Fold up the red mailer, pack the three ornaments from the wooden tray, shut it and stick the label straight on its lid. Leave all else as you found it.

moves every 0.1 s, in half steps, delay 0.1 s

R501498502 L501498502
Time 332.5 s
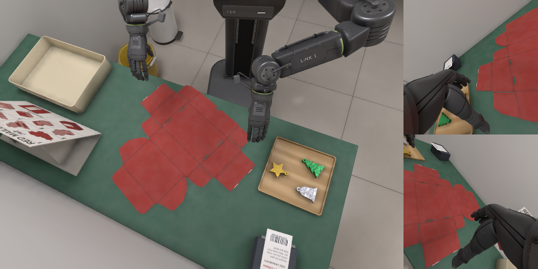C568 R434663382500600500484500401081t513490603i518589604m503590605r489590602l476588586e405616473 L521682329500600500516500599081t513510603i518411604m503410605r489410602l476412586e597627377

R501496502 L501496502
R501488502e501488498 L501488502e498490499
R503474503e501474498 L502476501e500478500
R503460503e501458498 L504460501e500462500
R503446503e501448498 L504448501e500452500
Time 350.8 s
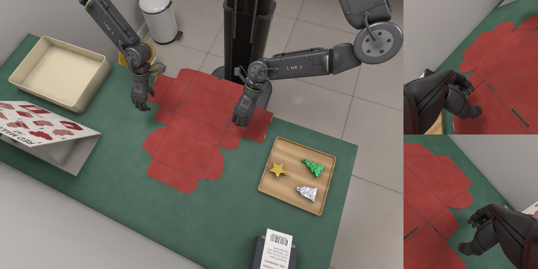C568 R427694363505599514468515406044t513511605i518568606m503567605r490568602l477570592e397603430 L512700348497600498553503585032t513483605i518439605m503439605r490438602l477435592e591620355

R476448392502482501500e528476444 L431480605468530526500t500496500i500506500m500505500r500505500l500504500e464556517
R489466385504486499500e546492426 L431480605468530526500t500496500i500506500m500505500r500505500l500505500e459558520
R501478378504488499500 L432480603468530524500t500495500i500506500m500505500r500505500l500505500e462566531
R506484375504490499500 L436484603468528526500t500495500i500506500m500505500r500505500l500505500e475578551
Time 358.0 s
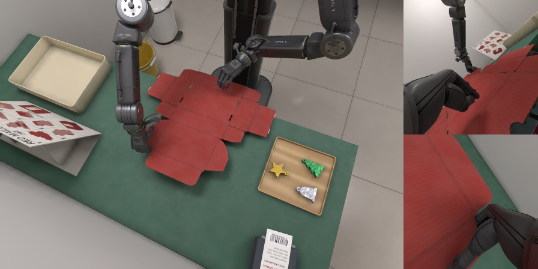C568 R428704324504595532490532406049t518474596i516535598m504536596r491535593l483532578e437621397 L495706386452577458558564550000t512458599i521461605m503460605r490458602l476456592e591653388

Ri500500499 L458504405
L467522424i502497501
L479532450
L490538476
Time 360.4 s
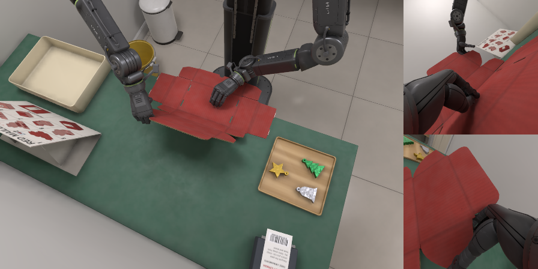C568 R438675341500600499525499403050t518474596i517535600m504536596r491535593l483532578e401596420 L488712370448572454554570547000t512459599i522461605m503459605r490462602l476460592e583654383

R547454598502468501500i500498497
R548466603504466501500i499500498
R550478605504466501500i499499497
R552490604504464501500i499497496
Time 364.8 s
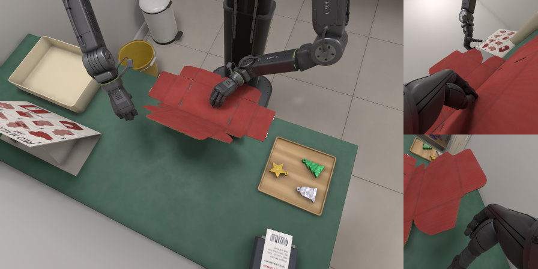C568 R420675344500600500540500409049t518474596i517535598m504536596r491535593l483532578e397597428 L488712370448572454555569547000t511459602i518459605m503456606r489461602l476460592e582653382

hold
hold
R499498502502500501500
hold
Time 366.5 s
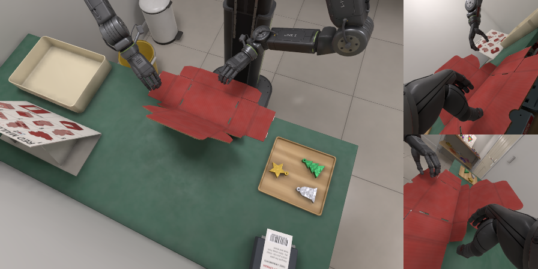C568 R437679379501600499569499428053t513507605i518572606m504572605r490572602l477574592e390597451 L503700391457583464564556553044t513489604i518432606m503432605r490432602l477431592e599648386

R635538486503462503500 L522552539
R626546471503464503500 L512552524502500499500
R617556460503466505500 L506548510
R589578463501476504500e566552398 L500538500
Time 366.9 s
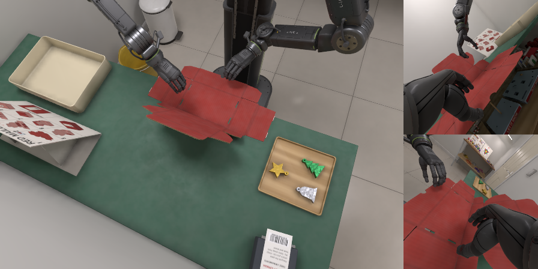C568 R457685377499600501582501443053t513507605i518572606m504572605r490572602l477574592e395602434 L508707398459585466565553553045t513489604i518432606m503432605r490432602l477430592e599650389

R559596473499484502500 L496528491
R531602486 L493516481
R514592496 L487508473
R504576501 L484500468
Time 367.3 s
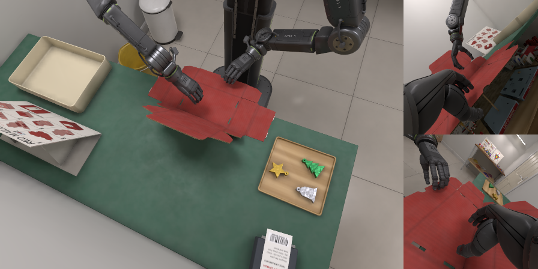C568 R469698371497600502588503453053t513507605i518572606m504572605r490572602l477574592e404611421 L507712397459585467566553554045t513489604i518432606m503432605r490432602l477430592e597651390

R499560502 L484498468
R498550501 L488498476
R499542502
R499528502 L497498495
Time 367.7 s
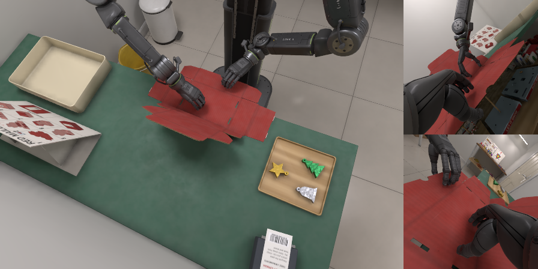C568 R469709371498600502589503454053t513507605i518572606m504572605r490572602l477574592e408618419 L505713393459585467566553554045t513489604i518432606m503432605r490432602l477430592e596650388

hold
hold
R497514503m500502501 Lt500499500
hold
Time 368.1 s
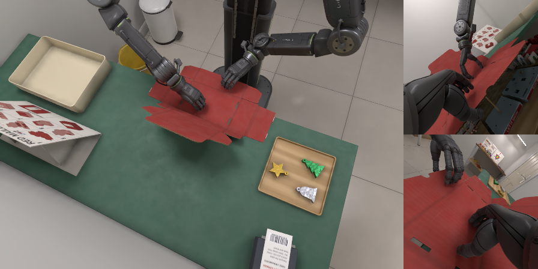C568 R470711371499600500588501453052t513507605i517571605m503571605r490572602l477574592e409619420 L504713392459585467566553554045t513490604i518432606m503432605r490432602l477430592e595650388

R497514503503500505500 Lt500498500
Ri501502500m500503501
hold
hold
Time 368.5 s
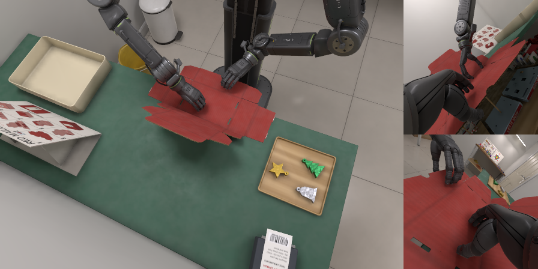C568 R470711371499600500588501453052t513507605i517571605m503571605r490572602l477574592e409620420 L504713392459585467566553554045t513490604i518432606m503432605r490432602l477430592e595650388

Rm500504502 Lt500497500
Ri501502501
hold
Ri501503501 L501500498
Rm499505501
hold
Lt499497500
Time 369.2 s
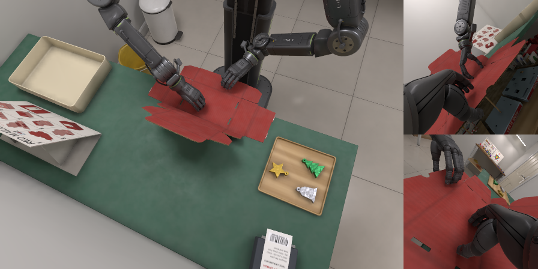C568 R469711371499600500588501453052t513507605i517571606m503571605r490572602l477574592e409619420 L504713392459585466566553554045t513489604i518432606m503432605r490432602l477430592e595650388

Rm499505501
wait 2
Rm499506501 L499482498501500496500
Ri502503500 L497466495504498495500e508490486
L496452491504494495500
L497448489503490497500t499496500
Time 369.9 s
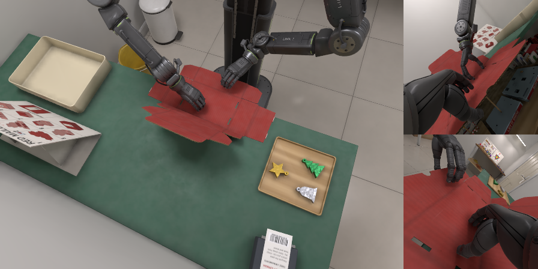C568 R469711371499600500588501453053t513507605i517572605m503572605r490572602l477574592e409619420 L504710392461586467566551555046t513490605i518432606m503432605r490432602l477430592e596650387

Ri502503500 L494448484502488499500
L493450479502486501500t499494500
L491454475500486500500
Ri502503500m499506502 L488458470500486500500t500494500
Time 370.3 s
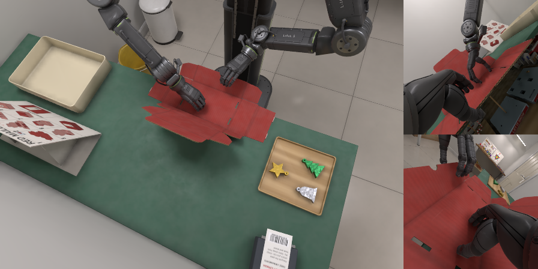C568 R469711371499600500588501453053t513507605i517572605m503572605r490572602l477574592e409620420 L503702389464587466563550560046t512490605i518432606m503432605r490432602l477430592e597648386

L485462465500486500500e498504508
L484468460500486500500t500493499e497506510
L483474458500486500500e496510515
Rm499507502 L480480453500486500500t499491499e492512514
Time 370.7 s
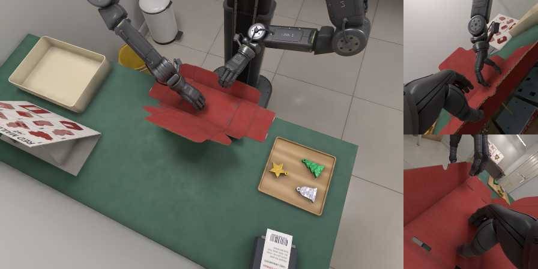C568 R469711371499600500588501453053t513507605i518572605m503572605r490572602l477574592e409619420 L501697383467587463558550564047t513492605i518432606m503432605r490432602l477430592e597649386

L480488451500488500500
L479496450500490500500t499490499
L479502450
L479510450t499490499
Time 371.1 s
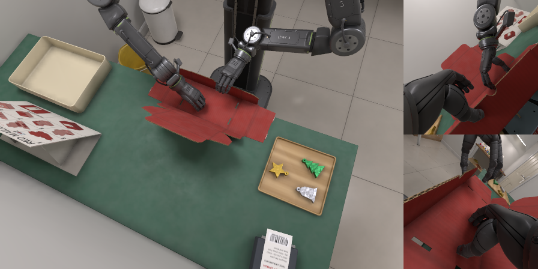C568 R469711371499600500588501453053t513507605i518573605m503572605r490572602l477574592e409620420 L498695376469587461554549568046t513491604i518432606m503432605r490432602l477430592e595650388

Ri501502501 L480516453498498499500t499490499
L483522458
Ri500501500 L485522465t499490499
Ri500501500 L489522472
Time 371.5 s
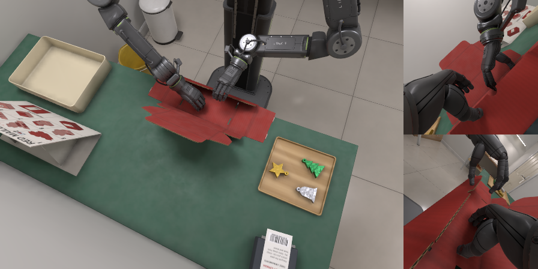C568 R469711371499600500588501453053t513507605i518573606m503572605r490572602l477574592e409619420 L495697369470587460553550569043t513488604i518432606m503432605r490432602l477430592e592651386

Rm500507502 L493518481
L497512489t500494500
L500506494t500495500
L504502501
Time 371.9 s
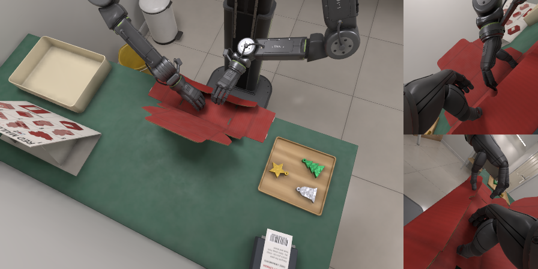C568 R469711371499600500588501453053t513507605i518573606m503572605r490572602l477574592e409620420 L494699367470587461553549569042t512487604i518432606m503432605r490432602l477430592e591651385

L507492510
Ri501500500m500508502 L514484523t501496500
Rm500508502 L518480534t501497500e517496507
Ri499500500m500508502 L522482541t501499500
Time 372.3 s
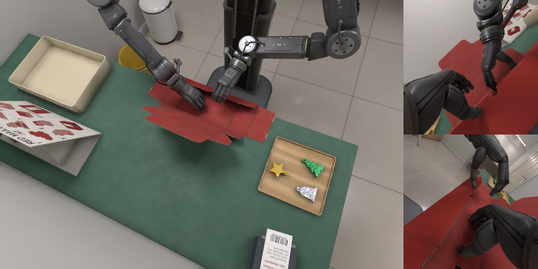C568 R469711371499600500588501453053t513507605i518573605m503572605r490572602l477574592e409619420 L495697369470587460553550569040t512485604i518432606m503432605r490432602l477430592e592651386

L523486546499502502500
L522492548500504500500t500501500
L524500548500508500500t500502500
Rm500509502 L522506548500510500500t500503500
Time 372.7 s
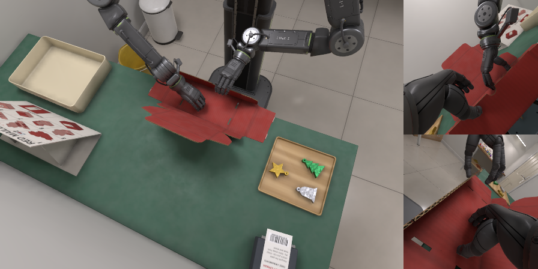C568 R469711371499600500588501453053t513507605i518573605m503572605r490572602l477574592e409620420 L498695376469587460554550568040t513485604i518432606m503432605r490432602l477430592e595651388

L522516548500512500500
Ri500499500 L520522541500510500500t500503501
Rm501509502 L515520529t500502500
Ri499499500 L508512517
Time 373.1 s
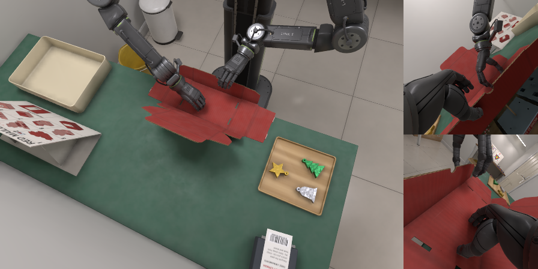C568 R469711371499600500588501453053t513507605i518573605m503572605r490572602l477574592e409619420 L501697383467587462558550565044t512488605i518432606m503432605r490432602l477430592e598650390

hold
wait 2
Rm500510502
L507500498
L534502482505496497500e521480485
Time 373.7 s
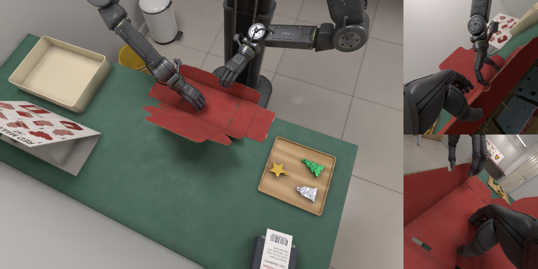C568 R469711371499600500588501453053t513507605i518573605m503572605r490572602l477574592e409619420 L502698385467587463558550564044t512489604i518432606m503432605r490432602l477430592e599650391

Ri499498500 L564506466510492493500e543460479
Rm501510502 L589508450513488489500e559444475
L601510445515486490500e565436477
L605510442516484488500e565430477
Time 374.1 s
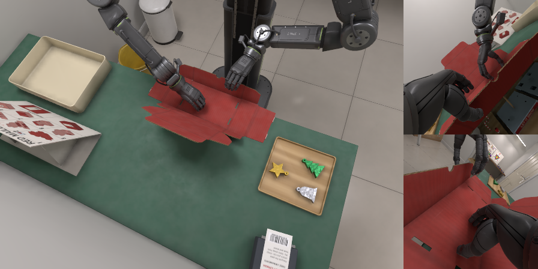C568 R469711371499600500588501453053t513507605i517572605m503572605r490572602l477574592e409619420 L509699381471589465558546568044t512489604i518432606m503432605r490432602l477430592e604645389

L601510443513484489500e558430479
Ri500498500 L578502445509488490500
Rm500511502 L547496445505492495500
L515488448498494499500
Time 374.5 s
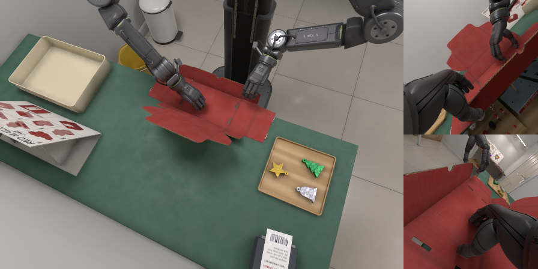C568 R469711371499600500588501453053t513507605i517572605m504571605r490572602l477574592e409619420 L525700372478593470554537575044t512489604i518432606m503432605r490432602l477430592e613635385

L492486448493496504500
L478484452488498507500
Rm500512502 L469484456485500510500
L462484466480500513500
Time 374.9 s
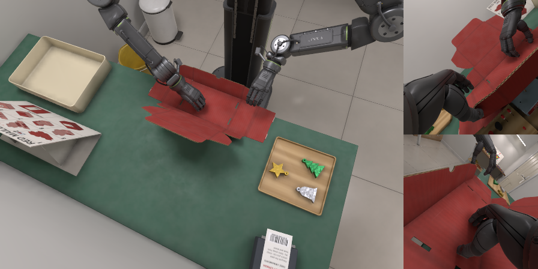C568 R469711371499600500588501453053t513507605i517572605m504571605r490572602l477574592e409619420 L526698364478592468552539576045t513490604i518432606m503432605r490432602l477430592e614632383

L455482477477500514500
L448482492482500512500t500497500
L446482506492500506500
L447484518499500502500t501496501
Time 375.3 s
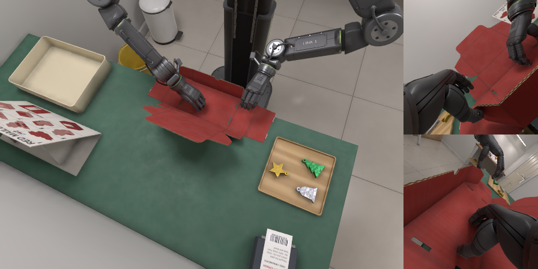C568 R469711371499600500588501453053t513507605i517572605m504571605r490572602l477574592e409619420 L519696359472586458549550571047t512491604i518432606m503432605r490432602l477430592e610636383

Rm500513502 L451486528505500497500e468528497
L456490538510500494500t502496500e468528497
L461496543513500491500
L466502547520500487500
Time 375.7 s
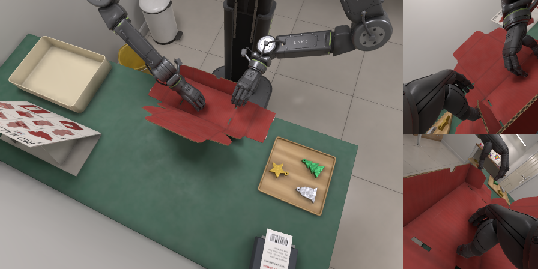C568 R469711371499600500588501453053t513507605i517572605m504571605r490572602l477574592e409619420 L511693363472587459549549572044t512489605i518432606m503432605r490432602l477430592e605641383

L470508548525500484500t502499500
L476514543526500482500
Rm499514502 L481518538526502482500t502501500
L487520532523502484500
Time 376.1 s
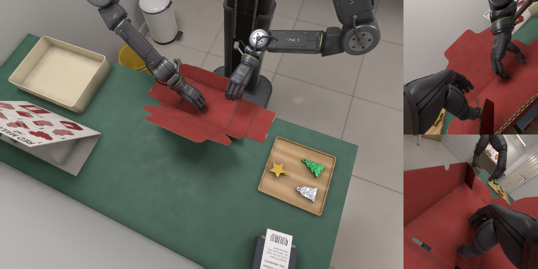C568 R469711371499600500588501453053t513507605i517572605m504572605r490572602l477574592e409619420 L507695370479593469552537577042t512486604i518432606m503432605r490432602l477430592e600645384

L492522529523500486500t502502500
L493522525523500486500t502502500
L494522523523500486500t501503500
Ri501498501 L495516517
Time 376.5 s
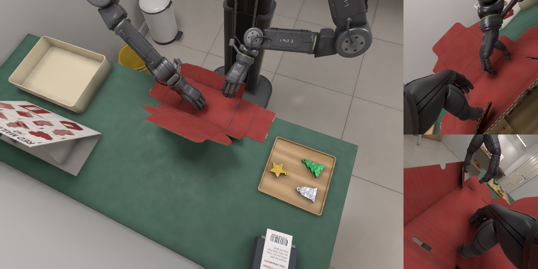C568 R469711371499600500588501453053t513507605i517572605m503572605r490572602l477574592e409619420 L505698375487597481555523580043t513487604i518432606m503432605r490432602l477430592e596648384

hold
L502498501500500500500
L505490491492500506500t500502500
L508482477482500512500e518488497
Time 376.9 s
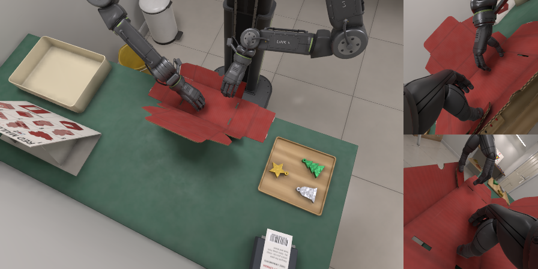C568 R469711371499600500588501453053t513507605i518572606m504572605r490572602l477574592e409619420 L504700378492599487556515581044t513488604i518432606m503432605r490432602l477430592e595649384

Ri501497500 L511474468474500518500e524482496
L517470461469500522500
L522470458467500522500
Ri501497499m499514501 L526474458467500522500
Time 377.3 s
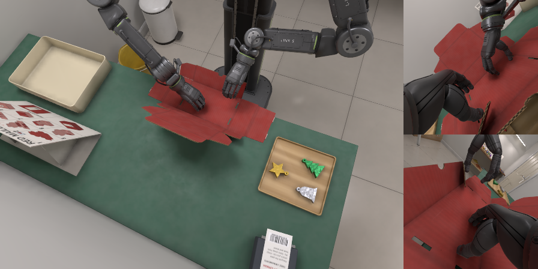C568 R469711371499600500588501453053t513507605i518572606m504572605r490572602l477574592e409619420 L505696373484596476554529579045t513490604i518432606m503432605r490432602l477430592e598646383

L529474456469500522500
L524460451477500516500t499500500
L518444449485500510500t499499500
Ri499500501 L511450461
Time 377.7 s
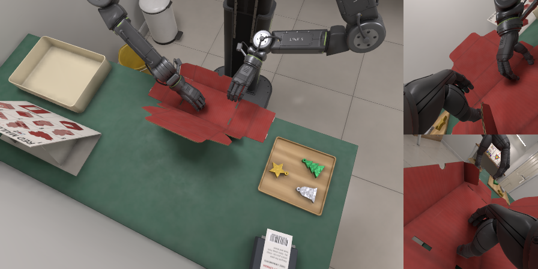C568 R469711371499600500588501453052t513507605i518570605m503572605r490572602l477574592e409619420 L509691365474588461550547573045t513490604i518432606m503432605r490432602l477430592e604642384

hold
Ri499501501
hold
Ri499502500
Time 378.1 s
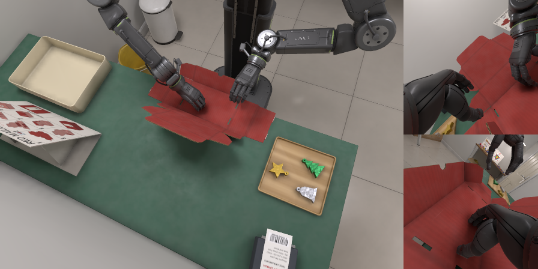C568 R469711371499600500588501453052t513507605i518570605m503573605r490572602l477574592e409619420 L510685361472586458549550571045t512489604i518432606m503432605r490432602l477430592e606639382

Rm500512502
Ri499503500
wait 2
Ri499503500 L502502499
Ri499504500
Rm500511502
hold
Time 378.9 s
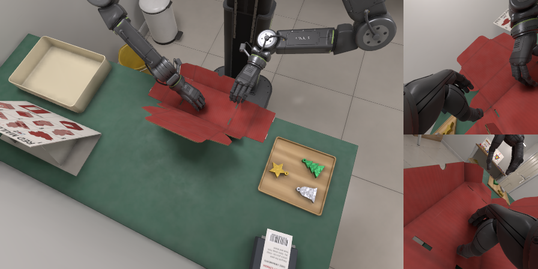C568 R469711371499600500588501453053t513507605i517571606m503573605r490572602l477574592e409619420 L510685360472586458549550571045t512489604i518432606m503432605r490432602l477430592e606639382

hold
L513502468508510492500
Ri500504499 L528502437519518483500
Ri500504499m501510502 L539500411528526475500e534408439
L544498402531528471500e530400438
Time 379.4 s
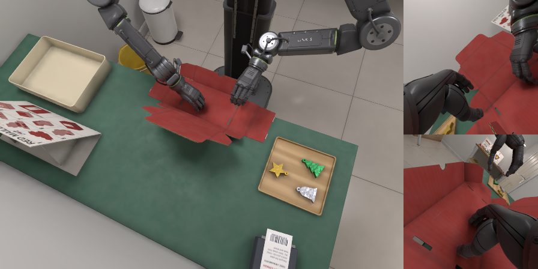C568 R469711371499600500588501453054t513507605i517572605m503573605r490572602l477574592e409619420 L512686357474589462554546571045t512489604i518432606m503432605r490432602l477430592e608636379

Ri501499500 L547496399533528472500e522400442
Ri501497501 L545498398532528474500
L537504398529530477500
Rm499511502 L523512394524532480500
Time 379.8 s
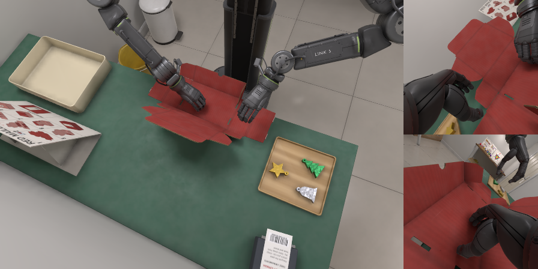C568 R469711371499600500588501453054t513507605i518574605m504572605r490572602l477574592e409619420 L519687342485597482570524567045t512489604i518432606m503432605r490432602l477430592e612620370

L505528393516536488500
L487542399508536494500
Ri500498500 L478556430502528499500
L477566464498518499500
